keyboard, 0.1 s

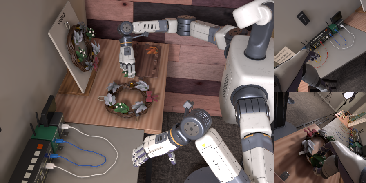R -23 1046 1338, 1 100 1, 11 1 -99, 44, tips 15 17 125, 24 76 126, 7 76 125, -10 43 56, -22 42 51. L 67 858 648, 0 100 0, 99 0 -12, 96, tips 15 12 123, 21 -106 124, 4 -106 125, -13 -107 122, -28 -104 102. Base. Camera 1141, 1 66 75, 100 -1 0

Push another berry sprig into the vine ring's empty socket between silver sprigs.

R> a2 f2 s3 x15
